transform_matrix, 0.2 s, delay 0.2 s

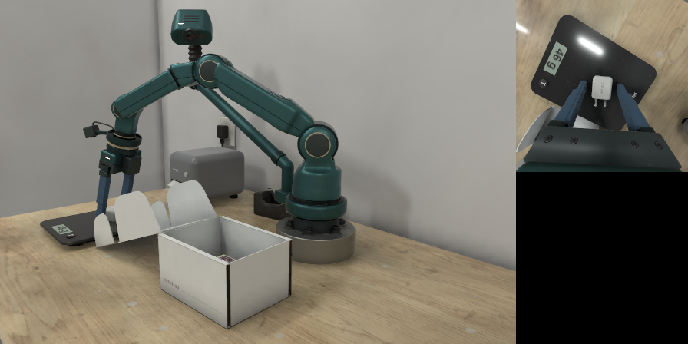R 242 -367 40, 11 -25 -96, -91 -42 0, 58. Camera 592 525 318, -64 -74 -21, -76 65 0
matrix: 0.400 -0.909 0.114 0.242 -0.874 -0.416 -0.249 -0.367 0.274 0.000 -0.962 0.040; gripper: 0.058

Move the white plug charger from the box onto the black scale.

matrix: 0.401 -0.909 0.114 0.239 -0.874 -0.417 -0.249 -0.360 0.273 0.000 -0.962 0.094; gripper: 0.080
